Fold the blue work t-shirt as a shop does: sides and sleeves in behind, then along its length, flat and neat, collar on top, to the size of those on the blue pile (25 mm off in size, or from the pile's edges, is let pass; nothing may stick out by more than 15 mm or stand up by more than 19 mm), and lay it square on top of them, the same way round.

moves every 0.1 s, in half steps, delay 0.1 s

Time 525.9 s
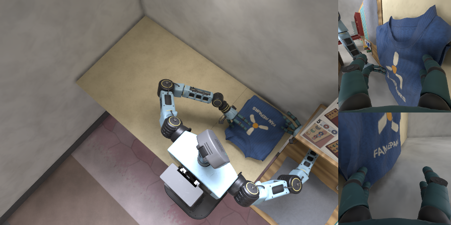C570 R636901370443528577483404522112t519435631i519566631m481566631r481435631e616863275 L569899365562557447456582537112t519566631i519434631m481434631r481566631e460854407

Lr500500501
Rt500494498
R496500500r500493497
R494496502
R494494502
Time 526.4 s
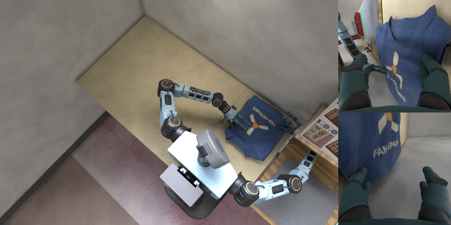C570 R636901370443528577483404522112t519435631i519566631m481566631r481435632e616863276 L569899365562557447456582537112t519566630i519434631m481434631r481566632e460854407

R492496504r500493497 Lt499500500r500500499
R492498504 Lt499500501
R492500504
hold
Rt500498499r500496498
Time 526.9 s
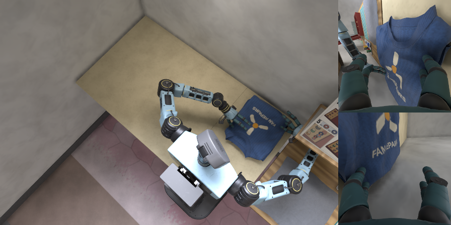C570 R635900371443528577483404523112t519432631i519566631m481566631r481432631e616863275 L569899365562557447456582537112t518566631i519434631m481434631r481566631e460854407

Lt501500500
hold
Rt500498499r500497499
hold
R496500500t500499499r500498499 Lt500501500
R496488500
R494474500 Lr500501500
R494464500500500500500
R494458498t500499500 Lt500500499
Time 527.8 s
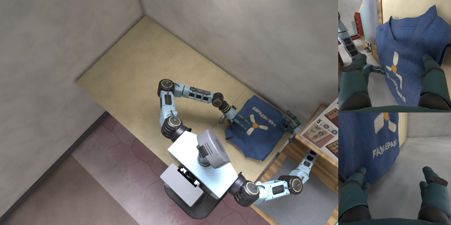C570 R635898371443528577483404523112t518433630i519566631m481566631r481433630e616862274 L569899365562557447456582537112t519566631i519434631m481434631r481566631e460854407

R496458496r500499500e512482484
R496460496500500500500t500502501r500502501
R496466496r500503501
R494472494r500503501
R492476488498500498500
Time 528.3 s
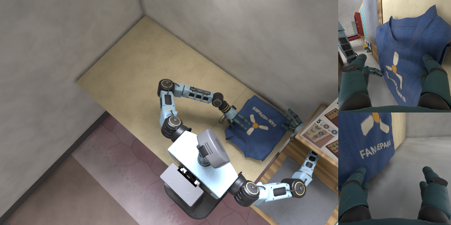C570 R634891371443529577483404523112t518433631i519566631m481566631r481432630e618859270 L569899365562557447456582537112t519566631i519434631m481434631r481566631e460854407

R488478482
R482482474498498498500
R476484466500496498500
R472486460 Lt500500501
R468488456500494500500
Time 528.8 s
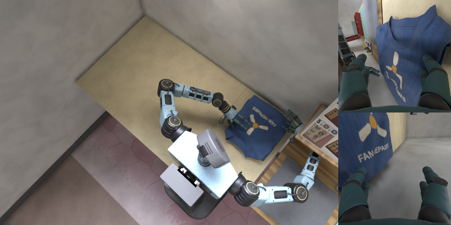C570 R632887367443530577482405524112t518434631i519566631m481566631r481434631e619858263 L569899365562557447456582537112t519566631i519434631m481434631r481566631e460854407

R466490456
R466492456498494500500
R466494456498494500500
R464496456498494498500
R464496454498494498500e500482456
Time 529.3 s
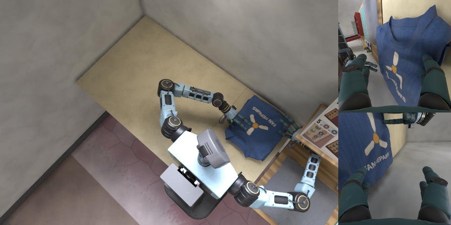C570 R626885359441531575481405524112t518434631i519566631m481566631r481434631e619857253 L569899365562557447456582537112t519566632i519434631m481434631r481566631e460854407

R462496454498492498500 Lt500500499
R462498452498492498500 Lr500500499
R460498452498492500500
R462498454498492498500
R462498454498492498500
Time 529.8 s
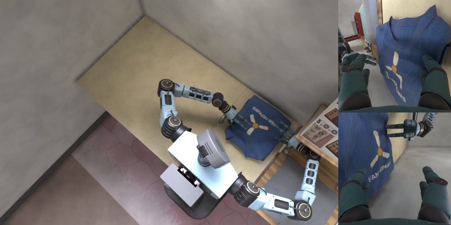C570 R619885350438533572479406525112t518434631i519566631m481566631r481434631e618853243 L569899365562557447456582537112t519566631i519434631m481434631r481566631e460854407

R462498456498492498500
R462500458498492500500 Lr500500501
R464500462
R466500464500494500500
R468498464500494498500
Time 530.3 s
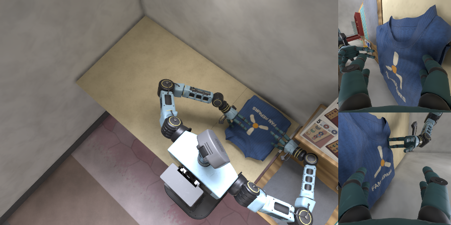C570 R612885342436534568477406525112t518434631i519566631m481566631r481434631e617850236 L569899365562557447456582537112t519566631i519434631m481434631r481566631e460854407

R470498466500494498500
R470500466498494498500 Lt500500501
R472500468 Lr500501500
R472500470498494500500
R474500472
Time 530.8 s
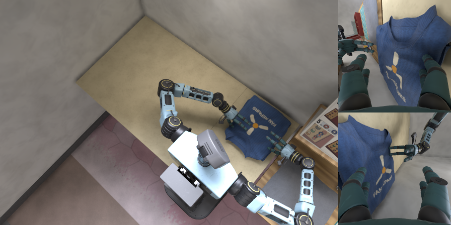C570 R606885335434535566475406525112t518434631i519566631m481566631r481434631e615846230 L569899365562557447456582537112t519566631i519434631m481434631r481566631e460854407

R480500480500496500500
hold
Lt500500499r500500499
hold
hold
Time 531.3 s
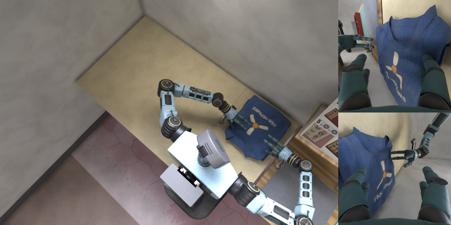C570 R603885332432535565474406524112t518434631i519566631m481566631r481434631e614844227 L569899365562558447456582537112t519566632i519434631m481434631r481566631e460854407

R496506502502500502500
R494514504 Lt500501500
R492522506504500504500
R492524506504500504500
R494524504506500506500
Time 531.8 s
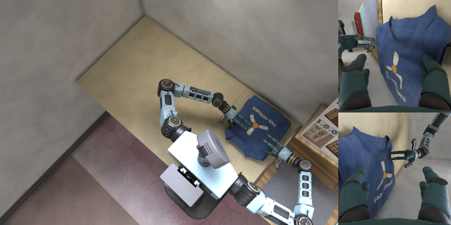C570 R602887332432534565475406523112t518434631i519566631m481566631r481434631e614845228 L569899365562558447456582537112t519566631i519434631m481434631r481566631e460854407

R498524500
R500522498504500504500 Lr500501500
R502522496504500504500
R502522494504500504500
R504522494504500504500e502508508
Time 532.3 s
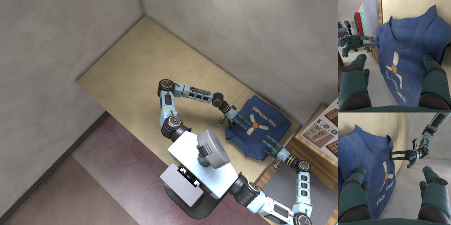C570 R602892333431530566479404520112t518434631i519566631m481566631r481434631e614849229 L569899365562558447456582537112t519566631i519434631m481434631r481566631e460854407

R504522494
R504520496504500502500
R502520496502500502500
R502520496502500502500 Lt500499500
R500518496
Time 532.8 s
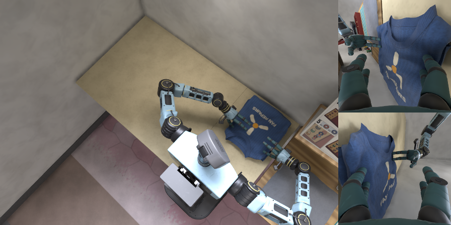C570 R603896332430526566481403518112t518434631i519566631m481566631r481434631e614850231 L569899365562558447456582537112t519566631i519434631m481434631r481566631e460854407

R500518498502500502500 Lr500500501
R500516500
R498516500
R498516500r500497499 Lt500501500
R498516500t500497499
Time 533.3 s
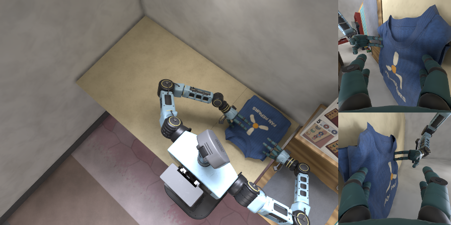C570 R603899331430525567482403517112t518436631i519566631m481566631r481436632e614853232 L569899365562558447456582537112t519565631i519434631m481434631r481566632e460854407

Rr500496499 Lr500500499
Rt501496499
R496504500500500502500t501495499r500494498
Rt501494498r500493497
Rr500492497
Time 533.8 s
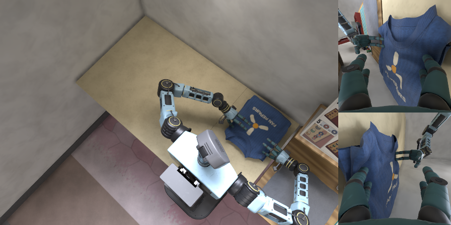C570 R603901331430525567482403517112t519437633i519566631m481566631r481438633e614854232 L569899365562557447456582537112t519566631i519434631m481434631r481566631e460854407

Rt500493497r500491497
Rr500491496
Rt500493497r500491496
R498504500t500493497r500491496
hold
Rt500493497r500491496 Lr500501500
Rr500491496
Rr500490496
R496502500t500493496
R496500500
R496498500r500490495
R496498502t501493497
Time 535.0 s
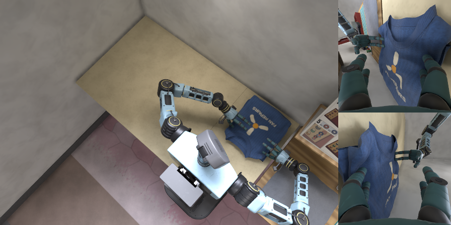C570 R603901331430524567482403517112t518434630i519566631m481566631r481434632e614854232 L569899365562557447456582537112t519566631i519434631m481434631r481566631e460854407

hold
R494500502r500492496
R494502504t500496499 Lr500500499
R492502504
R492502506t500497499r500494497
